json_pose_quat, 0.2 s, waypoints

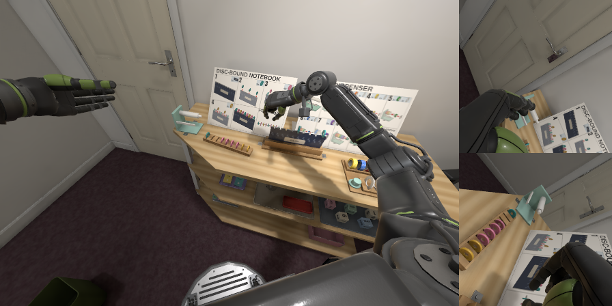R 597 -324 174, 31 -10 -94, 57 82 10, 4, tips 15 33 124, 16 61 125, 6 44 74, -10 40 66, -21 39 60. L 522 171 389, 39 -90 -20, -83 -44 34, 96, tips 15 12 123, 21 -106 124, 4 -106 125, -13 -107 122, -28 -104 102. Base. Camera 100 -20 545, 67 -17 -73, -24 -97 0
{"right": {"position": [0.597, -0.324, 0.174], "rotation": [0.167, 0.302, 0.939, -0.001], "gripper": 0.004, "thumb": [0.015, 0.033, 0.124], "index": [0.016, 0.061, 0.125], "middle": [0.006, 0.044, 0.074], "ring": [-0.010, 0.040, 0.066], "little": [-0.021, 0.039, 0.060]}, "left": {"position": [0.522, 0.171, 0.389], "rotation": [0.436, 0.713, -0.303, 0.457], "gripper": 0.096, "thumb": [0.015, 0.012, 0.123], "index": [0.021, -0.106, 0.124], "middle": [0.004, -0.106, 0.125], "ring": [-0.013, -0.107, 0.122], "little": [-0.028, -0.104, 0.102]}, "base": [0.000, 0.000, 0.000]}

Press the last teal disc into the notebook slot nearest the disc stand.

{"right": {"position": [0.618, -0.275, 0.167], "rotation": [0.183, 0.314, 0.932, -0.002], "index": [0.015, 0.061, 0.125], "middle": [0.006, 0.044, 0.073]}}
